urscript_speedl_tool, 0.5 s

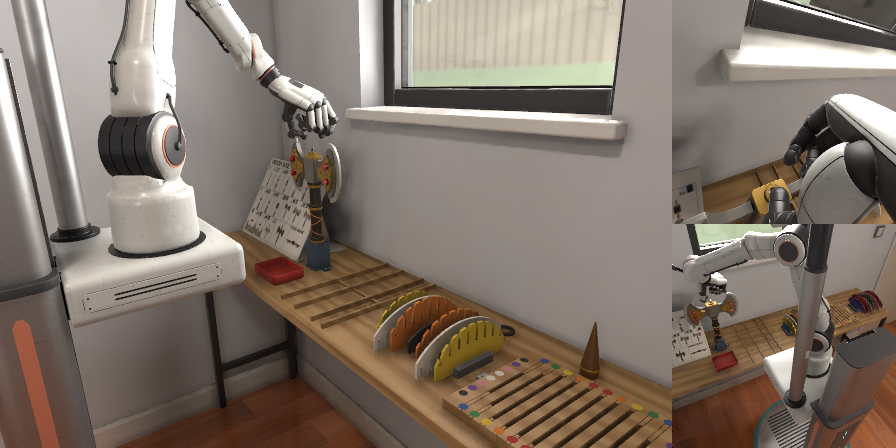R -73 171 1395, 9 97 22, 97 -4 -23, 17, tips 24 40 155, 24 94 156, 9 62 105, -14 57 94, -30 55 84. Base. Camera 555, -1 29 96, 100 4 0

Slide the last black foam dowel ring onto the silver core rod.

speedl(in_tool([-0.016, 0.011, -0.016, -0.06, -0.03, -0.03]), a=5)
rq_move(206)
set_thumb([-0.002, -0.016, 0.000])
set_index([-0.002, 0.014, 0.000])
set_middle([0.000, 0.000, 0.000])
set_ring([0.000, 0.000, 0.000])
set_little([0.000, 0.000, 0.000])
set_base([0.000, 0.000, 0.000])
